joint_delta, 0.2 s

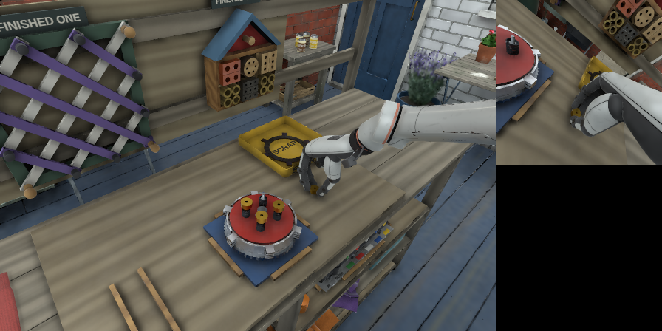R joints 25 5 116 25 33 -60, 591 -164 39, 0 1 -100, 100 1 0, 15, tips 22 47 176, 34 85 178, 9 83 178, -14 58 83, -30 58 75. Torso joints 403. Base. Camera 238 390 614, 59 -51 -63, -63 -77 3

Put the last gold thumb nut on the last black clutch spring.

R500497498495505503485t502519494i498490497m499491496r499501497l500501498 B500500500
